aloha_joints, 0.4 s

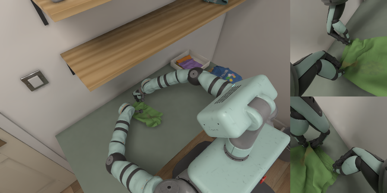R joints 97 23 -113 52 103 -34 49, 669 -38 806, -7 1 -100, 95 31 -7, 0, tips 11 34 104, 18 41 105, 2 43 106. L joints 64 29 -53 71 58 -63 51, 635 56 796, 1 -6 -100, -93 36 -3, 0, tips 14 -35 103, 17 -47 105, 3 -46 104. Torso joints 215. Base. Camera 61 306 1720, 52 -35 -78, -62 -78 -7
[1.111, 0.500, -0.931, 1.246, 1.020, -1.095, 0.889, 0.00, 0.014, -0.035, 0.103, 0.017, -0.047, 0.105, 0.003, -0.046, 0.104, 1.698, 0.399, -1.968, 0.900, 1.799, -0.600, 0.862, 0.00, 0.011, 0.034, 0.104, 0.018, 0.041, 0.105, 0.002, 0.043, 0.106, 0.215, 0.000, 0.000, 0.000]

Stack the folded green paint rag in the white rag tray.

[1.111, 0.499, -0.931, 1.245, 1.020, -1.094, 0.888, 0.00, 0.015, -0.047, 0.098, 0.017, -0.038, 0.101, 0.004, -0.043, 0.103, 1.744, 0.426, -2.005, 0.986, 1.763, -0.604, 0.978, 0.68, 0.012, 0.005, 0.105, 0.018, 0.072, 0.106, 0.003, 0.074, 0.106, 0.215, 0.000, 0.000, 0.000]
